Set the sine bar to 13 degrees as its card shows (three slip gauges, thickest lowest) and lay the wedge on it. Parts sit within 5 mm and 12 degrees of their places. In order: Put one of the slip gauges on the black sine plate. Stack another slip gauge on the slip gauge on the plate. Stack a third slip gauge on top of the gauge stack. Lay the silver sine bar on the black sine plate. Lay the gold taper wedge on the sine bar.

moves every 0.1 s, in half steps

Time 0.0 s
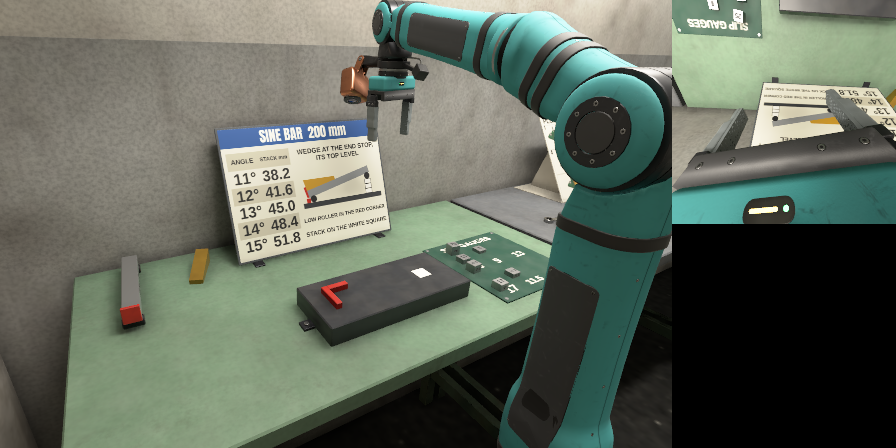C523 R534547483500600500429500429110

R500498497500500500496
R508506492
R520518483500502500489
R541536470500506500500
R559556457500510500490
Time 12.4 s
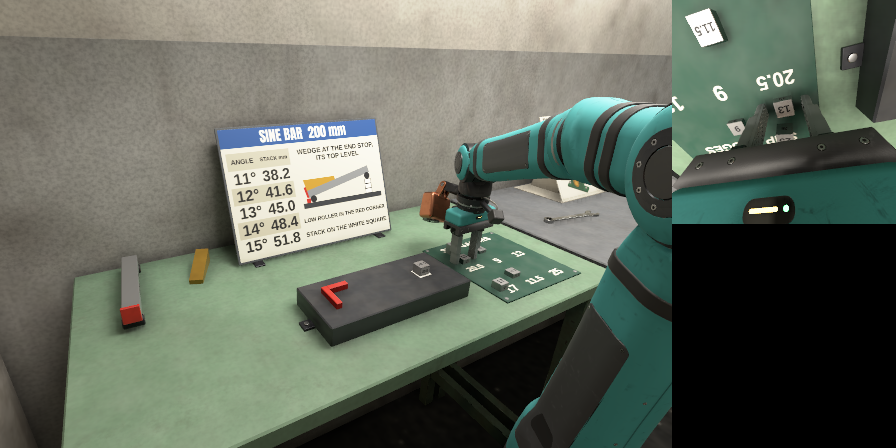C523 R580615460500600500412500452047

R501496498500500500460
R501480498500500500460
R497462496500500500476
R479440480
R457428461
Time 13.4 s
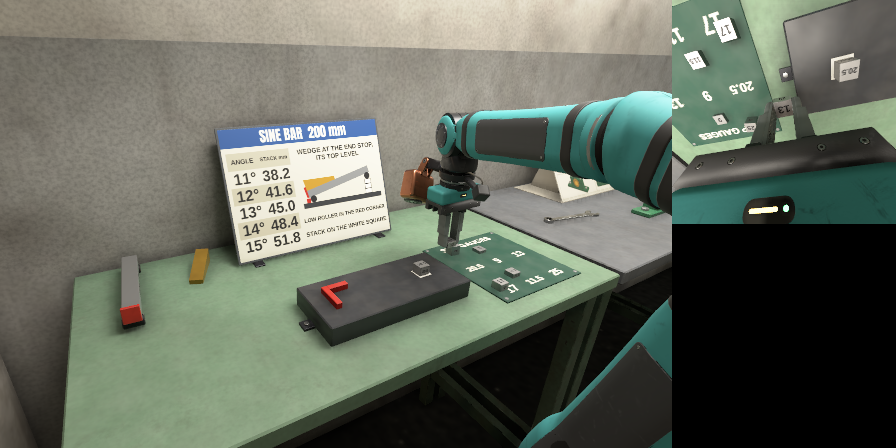C523 R563596445501600500412501452023

R416468420
R428484431
R445502447
R464512466501500503500
R482518483
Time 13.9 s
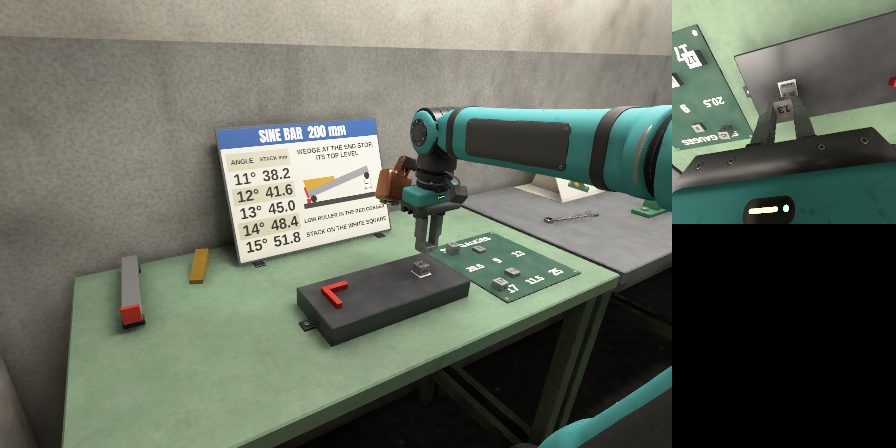C523 R549593433501600500412501452023

hold
hold
hold
hold
R501508498
R501516498
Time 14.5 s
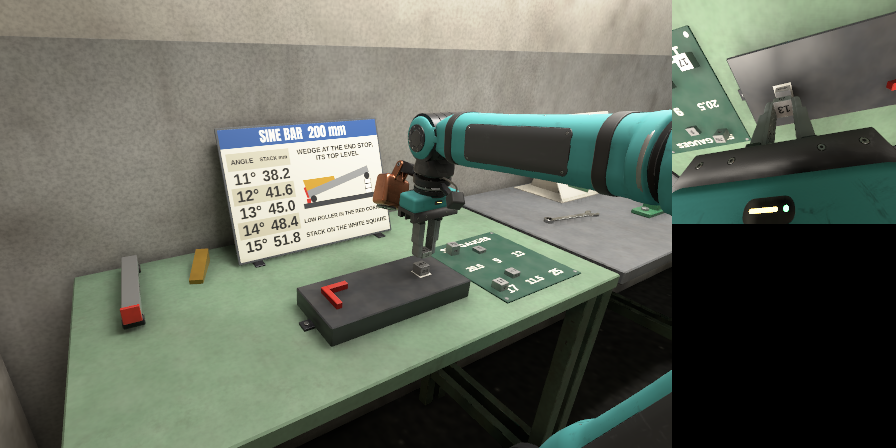C523 R548596431500600500412500452023

R501522498
R501522498
R501518498
R501512498
R501506498
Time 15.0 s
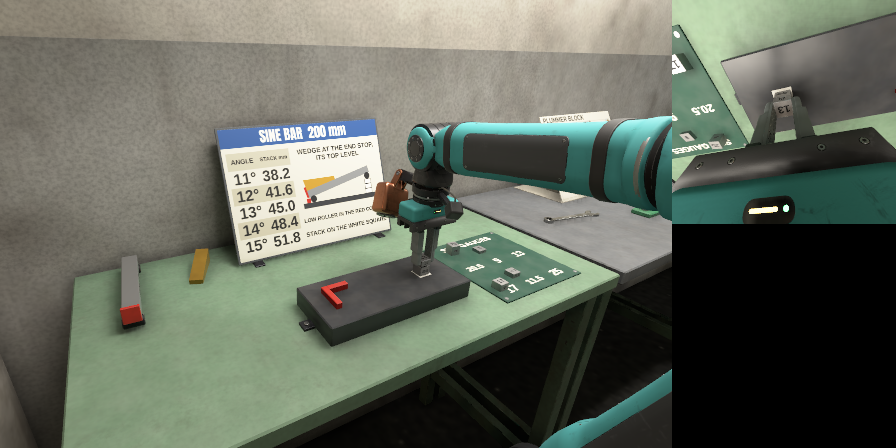C523 R548600431500600500412500452023

hold
hold
hold
R500500500500500500521
hold
hold
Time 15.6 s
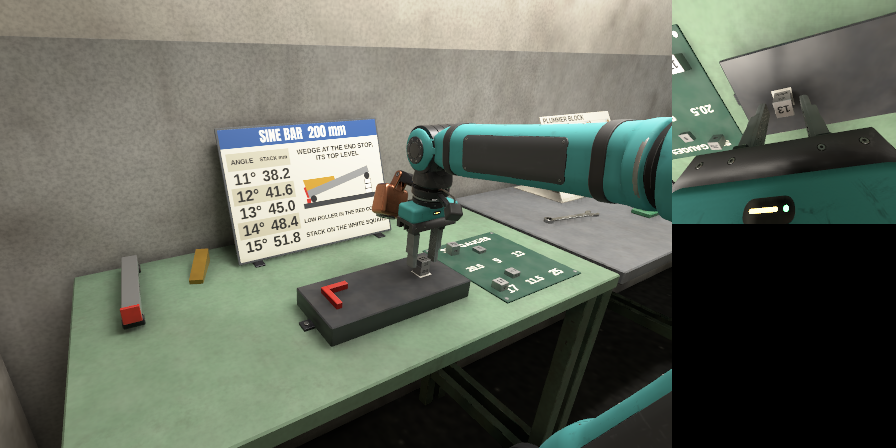C523 R548601431500600500412500452044

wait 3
R501482498
R503466499
R517444502
R535436508500500500503
R567450514
